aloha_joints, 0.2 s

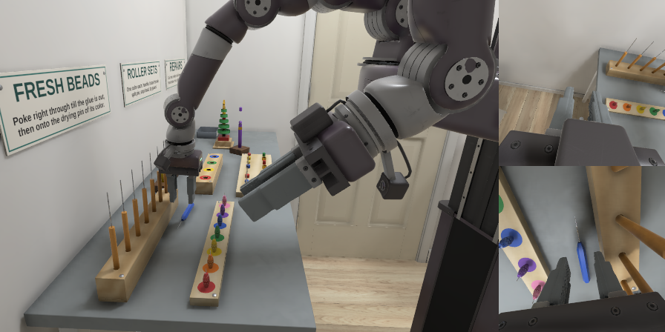R joints 2 73 20 58 -11 29 110, 536 -223 70, 1 -10 -100, 98 -21 3, 36. L joints 14 21 48 122 -21 -62 -6, 427 209 268, 77 -13 -62, -17 -99 -1, 25. Torso joints 905. Base. Camera 483 525 421, -14 -93 -34, -99 14 3
[0.249, 0.374, 0.835, 2.136, -0.363, -1.089, -0.099, 0.27, 0.028, 1.275, 0.346, 1.008, -0.196, 0.508, 1.925, 0.38, 0.905, 0.000, 0.000, 0.000]

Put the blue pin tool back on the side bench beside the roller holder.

[0.249, 0.374, 0.835, 2.137, -0.363, -1.088, -0.099, 0.27, 0.030, 1.103, 0.371, 1.130, -0.187, 0.534, 1.913, 0.50, 0.905, 0.000, 0.000, 0.000]
